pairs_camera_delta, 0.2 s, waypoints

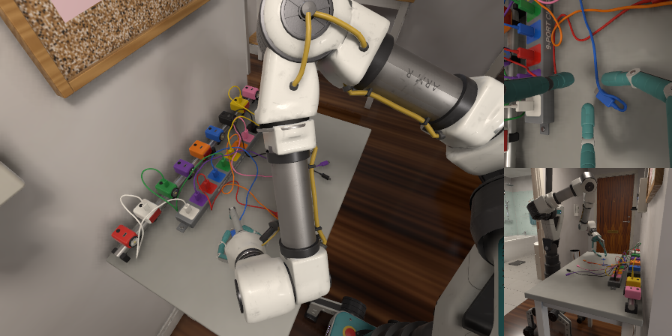R -42 147 694, -20 -12 97, 24 96 16, 35, tips 0 -24 199, 20 12 199, -21 12 200. Base. Camera 681, -4 -62 -79

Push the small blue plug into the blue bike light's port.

position x=-5 y=+16 z=+15 rotation rx=-0.1 ry=-0.6 rz=-0.8 grip=+1 index index_x=+1 index_y=+0 index_z=+0 middle middle_x=+0 middle_y=+0 middle_z=+0 | base forward=+0 left=+0 turn_left=+0.0
